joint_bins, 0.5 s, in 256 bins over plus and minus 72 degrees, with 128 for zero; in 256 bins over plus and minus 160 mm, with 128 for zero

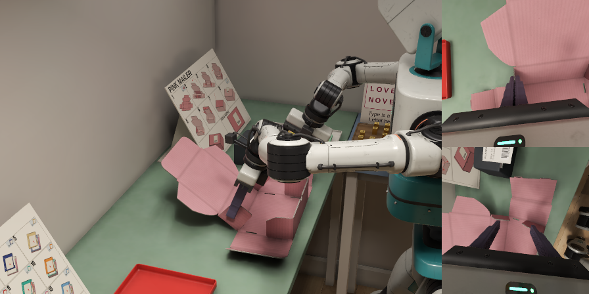R joints 69 41 -78 130 -128 97 -5, 426 -134 100, 43 -1 -90, -90 1 -43, 85. L joints 92 26 -106 100 67 -70 80, 526 85 60, 36 0 -93, -2 -100 -1, 2. Torso joints 354. Base. Camera 155 1489 969, 25 -86 -44, -96 -27 -1

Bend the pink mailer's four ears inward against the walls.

129 128 129 126 131 128 126 177 124 131 114 160 70 116 172 0 127 128 128 128
